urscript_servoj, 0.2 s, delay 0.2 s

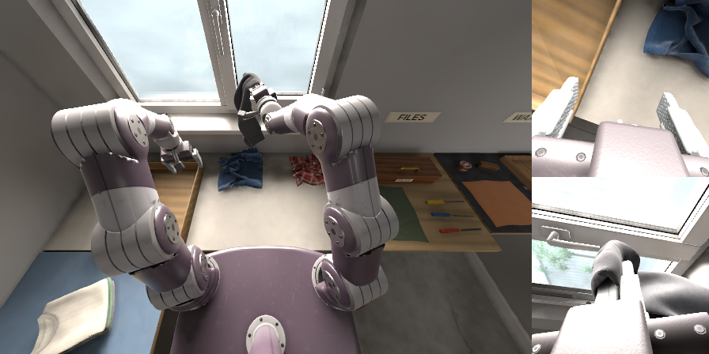R joints -22 28 6 97 1 -41 68, 658 45 1308, 93 36 -1, 12 -34 -93, 7. L joints 18 14 24 94 1 40 -4, 461 319 1087, 13 3 -99, 26 -97 0, 94. Torso joints 784. Base. Head 0 55. Camera 15 1 1650, 57 0 -82, 0 -100 0
servoj([-0.3773, 0.4817, 0.1029, 1.7008, 0.0203, -0.7090, 1.1916]) # right
rq_move(237) # right
servoj([0.3180, 0.2510, 0.4157, 1.6378, 0.0168, 0.6981, -0.0685]) # left
rq_move(0) # left
set_torso([0.784])
set_base([0.000, 0.000, 0.0000])
set_head([-0.0003, 0.9584])

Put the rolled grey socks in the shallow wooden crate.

servoj([-0.3817, 0.4564, 0.0495, 1.6344, 0.0584, -0.4065, 1.9500]) # right
rq_move(240) # right
servoj([0.3567, 0.1945, 0.4865, 1.6354, 0.0229, 0.1841, -0.0231]) # left
